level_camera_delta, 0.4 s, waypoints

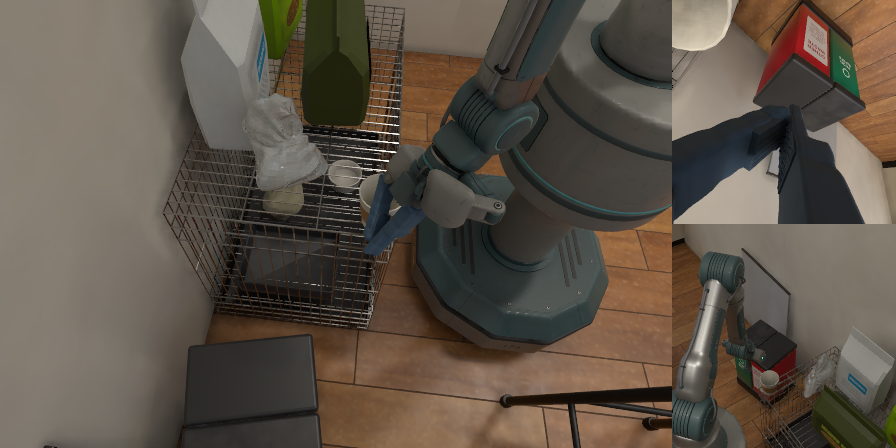R 78 559 311, -48 84 -26, 45 -1 -89, 0. Camera 1190, 3 85 52, 100 -4 0

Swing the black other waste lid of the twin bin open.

R484623415494521519500
